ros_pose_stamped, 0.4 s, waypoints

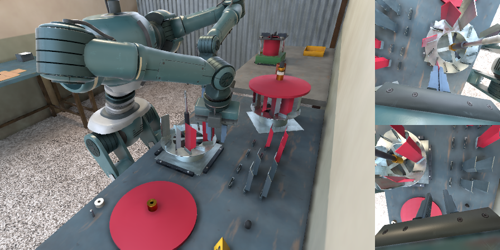R 445 -100 187, -9 18 -98, 97 24 -4, 28. L 322 76 188, 4 -20 -98, -100 -8 -2, 0. Base. Camera 663 -596 561, -46 72 -52, 86 51 -6
right_pose: {position: {x: 0.4448, y: -0.1004, z: 0.1874}, orientation: {x: -0.613, y: -0.783, z: -0.046, w: 0.092}}
right_gripper: {position: 0.0282}
left_pose: {position: {x: 0.3224, y: 0.0760, z: 0.1881}, orientation: {x: 0.730, y: -0.675, z: 0.084, w: 0.063}}
left_gripper: {position: 0.0002}
base: {forward: 0.0000, left: 0.0000, turn_left: 0.000}

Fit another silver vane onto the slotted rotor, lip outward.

right_pose: {position: {x: 0.5354, y: -0.0850, z: 0.1523}, orientation: {x: -0.695, y: -0.711, z: -0.070, w: 0.080}}
left_pose: {position: {x: 0.3223, y: 0.0715, z: 0.1872}, orientation: {x: 0.732, y: -0.673, z: 0.084, w: 0.064}}
